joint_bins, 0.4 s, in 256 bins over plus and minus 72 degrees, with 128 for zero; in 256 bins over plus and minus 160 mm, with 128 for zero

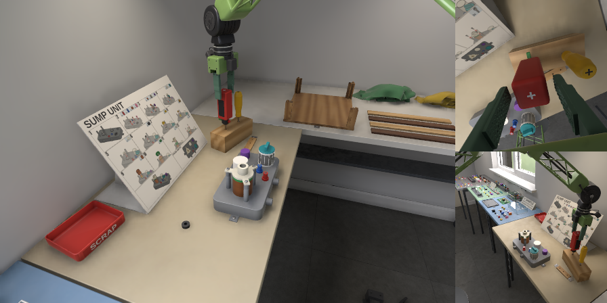R joints 12 52 75 0 54 -16, 1002 -198 209, -2 0 -100, 8 -100 0, 63. Torso joints 761. Camera 387 480 546, 56 -63 -53, -75 -66 -2

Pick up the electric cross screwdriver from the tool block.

128 132 131 128 121 128 153 128
